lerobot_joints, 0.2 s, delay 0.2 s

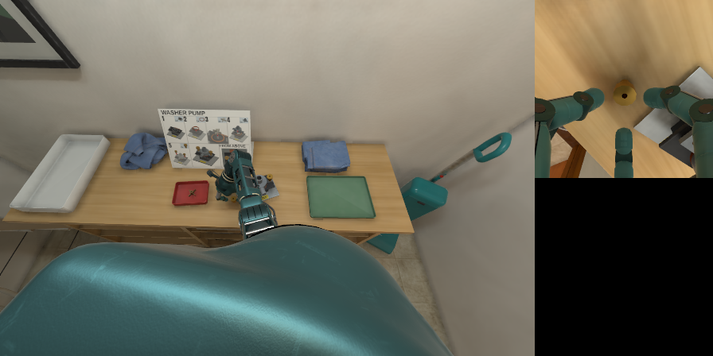R joints -40 28 57 39 -95 76, 369 328 69, 0 -1 -100, 81 -59 0, 45, tips 0 -31 153, 27 15 153, -27 15 152. Torso joints 826. Base. Camera 90 28 885, 46 21 -87, 41 -91 0
{"j1.pos": -39.6, "j2.pos": 28.4, "j3.pos": 56.6, "j4.pos": 38.5, "j5.pos": -95.5, "j6.pos": 76.0, "grip.pos": 30, "thumb_x.pos": 0.0, "thumb_y.pos": -30.6, "thumb_z.pos": 152.6, "index_x.pos": 26.5, "index_y.pos": 15.3, "index_z.pos": 152.7, "middle_x.pos": -26.6, "middle_y.pos": 15.4, "middle_z.pos": 152.5, "t1.pos": 826.5, "forward.pos": 0.0, "left.pos": 0.0, "turn_left.pos": 0.0}

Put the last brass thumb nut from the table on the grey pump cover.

{"j1.pos": -39.5, "j2.pos": 31.3, "j3.pos": 43.7, "j4.pos": 38.4, "j5.pos": -87.6, "j6.pos": 69.7, "grip.pos": 30, "thumb_x.pos": 0.0, "thumb_y.pos": -31.1, "thumb_z.pos": 152.1, "index_x.pos": 27.0, "index_y.pos": 15.5, "index_z.pos": 152.6, "middle_x.pos": -26.8, "middle_y.pos": 15.5, "middle_z.pos": 152.6, "t1.pos": 826.5, "forward.pos": 0.0, "left.pos": 0.0, "turn_left.pos": 0.0}
